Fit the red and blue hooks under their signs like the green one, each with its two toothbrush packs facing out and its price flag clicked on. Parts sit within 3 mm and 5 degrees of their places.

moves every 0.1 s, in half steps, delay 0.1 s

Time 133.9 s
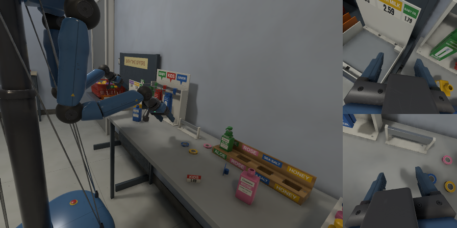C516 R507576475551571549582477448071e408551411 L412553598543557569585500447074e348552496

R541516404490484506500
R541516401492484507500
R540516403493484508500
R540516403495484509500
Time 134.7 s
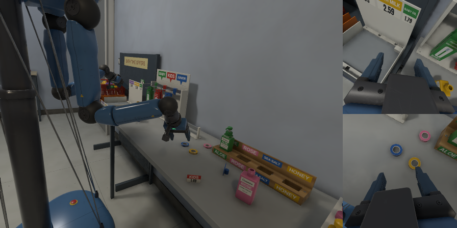C516 R524582431529579554595483473071e432551414 L412553598543558569585500447074e348552496

R525514399500484512500
R522512397503484511500
R521510399504484509500
R518510400504484509500
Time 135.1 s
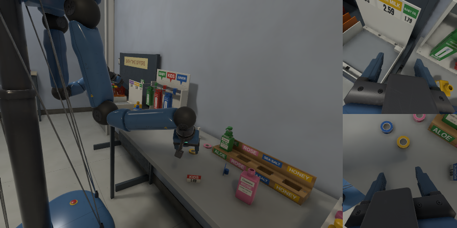C516 R530585409515580559599492485071e450546404 L412553598543558569585500447074e348552496

R515508401506484510500
R513506408506486510500
R509506432503490506500
R504504456502494504500
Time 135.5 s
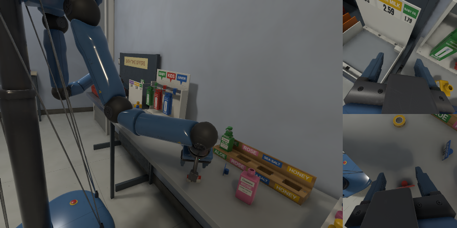C516 R533587388503577564600499497071e464537390 L412553598543557569585500447074e348552496

R501502482
hold
R499498502
R500498500
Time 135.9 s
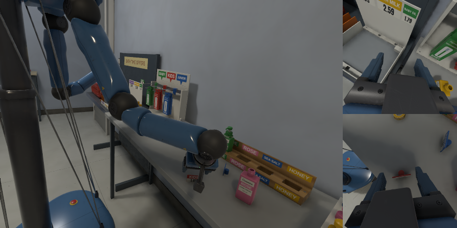C516 R533588384501577564600500499071e465535389 L412553598543558569585500447074e348552496

R500502500
R501508503
R501514505500498500500
R502526508
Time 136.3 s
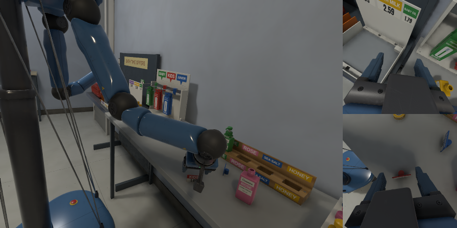C516 R533589384501577564600500499071e466535389 L412553598543557569585500447074e348552496

R501536510
R499536509
R500532507
R501522505
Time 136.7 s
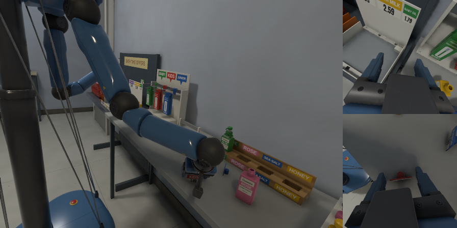C516 R534596386500577564600500499071e467535389 L412553598543558569585500447074e348552496

R500512504
hold
hold
R500500500500500500473
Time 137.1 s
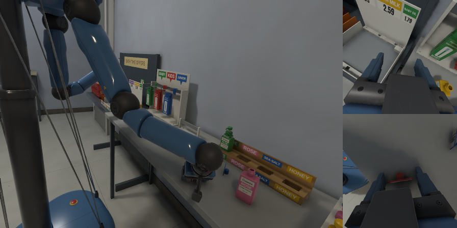C516 R534599387500577564600500499071e467535389 L412553598543557569585500447074e348552496

hold
hold
hold
hold
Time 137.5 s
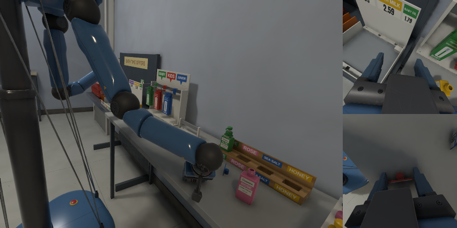C516 R534599387500577564600500499051e467535389 L412553598543557569585500447074e348552496

hold
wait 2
R500490500500500500490
R500480504498500499500
R496470523499502497500
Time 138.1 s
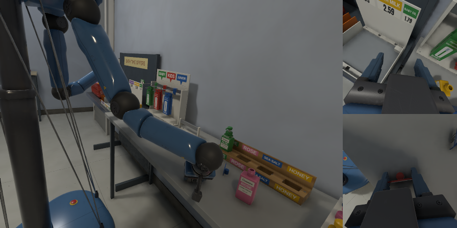C516 R534597387500577564600500499051e466535390 L412553598543557569585500447074e348552496

R491466543500506493500
R486468568499510490500
R482468589499514486500
R479468596499516486500
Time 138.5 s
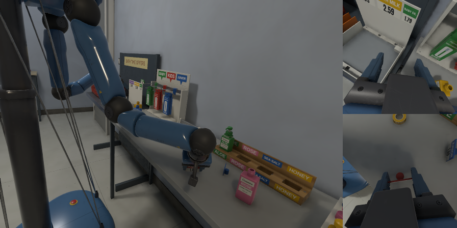C516 R532590399509578562600494494051e453545401 L412553598543557570585500447074e348552496

R478466598501516487500
R475464596503516486500
R471462594502516488500
R470458593502516488500
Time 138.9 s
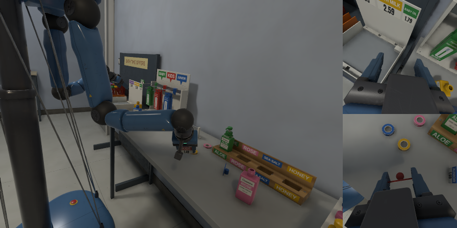C516 R526583420525576560597483481051e435551412 L412553598543558570585500447074e348552496

R468456592504516489500
R467454590505516491500
R465452589504516493500
R465452586504516493500
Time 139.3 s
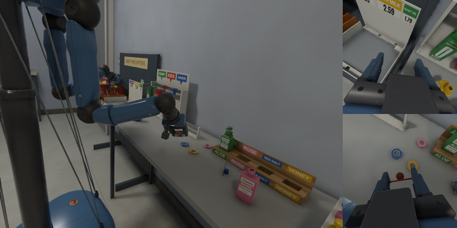C516 R519573441538573557592476469051e419552417 L412553598543557570585500447074e348552496

R463454585506516494500
R460452586505516496500
R460452586505514499500
R460452586507514500500
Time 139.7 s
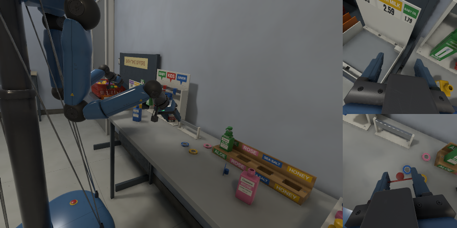C516 R511562460548570553586474457051e410551414 L412553598543557570585500447074e348552496

R460454586507514500500
R459456587506514501500
R459458587505514503500
R460460590505514503500
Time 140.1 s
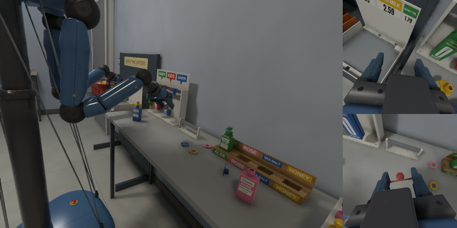C516 R502552479554567550581476446051e414551411 L412553598543557570585500447074e348552496

R460460590507514504500
R459464592506514506500
R461466593506512506500
R462468594505512507500
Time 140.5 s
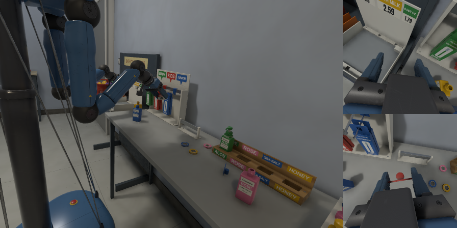C516 R493543499557567547575481436051e424552421 L412553598543557570585500447074e348552496

R461470595505512507500
R461472595505512507500
R463474596504510509500
R465478597504510509500
